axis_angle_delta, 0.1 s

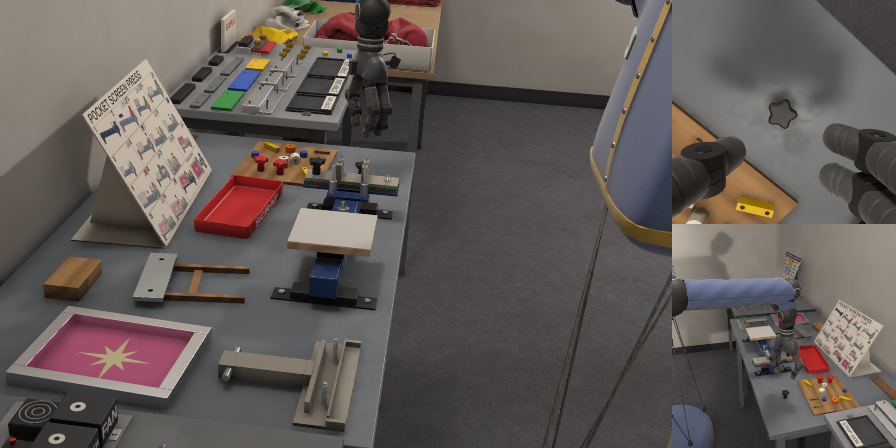R 592 -660 135, 1 2 -100, -57 82 1, 52, tips 0 -38 177, 15 36 178, -15 37 178. Base. Camera 476 1348 801, 8 -90 -42, -99 -11 5

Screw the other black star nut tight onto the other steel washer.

position: 0.1 -0.2 0.1; rotation: -0.50 -0.07 0.86 0.9; gripper: 5.2; thumb: 0.0 0.0 0.0; index: 0.0 0.0 0.0; middle: 0.0 0.0 0.0
base: 0.0 0.0 0.0
